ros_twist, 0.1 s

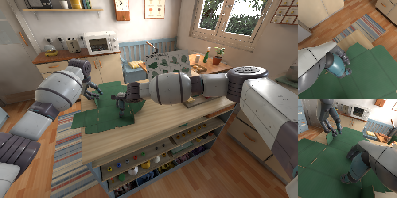R 799 -32 25, 5 31 -95, 100 -2 4, 72, tips 22 11 153, 30 104 155, 7 103 154. L 965 88 64, 18 -58 -80, -13 -82 56, 16, tips 21 -40 153, 30 -76 155, 6 -77 155. Base. Head -19 38. Camera 206 -28 550, 75 -26 -61, -33 -95 0

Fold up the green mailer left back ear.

right_twist: {linear: {x: 0.000, y: 0.000, z: 0.000}, angular: {x: 0.00, y: 0.00, z: 0.00}}
right_gripper: {position: 0.072}
right_thumb: {thumb_x: 0.000, thumb_y: 0.000, thumb_z: 0.000}
right_index: {index_x: 0.000, index_y: 0.000, index_z: 0.000}
right_middle: {middle_x: 0.000, middle_y: 0.000, middle_z: 0.000}
left_twist: {linear: {x: -0.094, y: 0.000, z: 0.073}, angular: {x: 0.00, y: -0.33, z: 0.00}}
left_gripper: {position: 0.015}
left_thumb: {thumb_x: 0.000, thumb_y: 0.000, thumb_z: 0.000}
left_index: {index_x: 0.000, index_y: 0.000, index_z: 0.000}
left_middle: {middle_x: 0.000, middle_y: 0.000, middle_z: 0.000}
cmd_vel: {linear: {x: 0.000, y: 0.000}, angular: {z: 0.00}}
head: {pan: 0.00, tilt: 0.00}
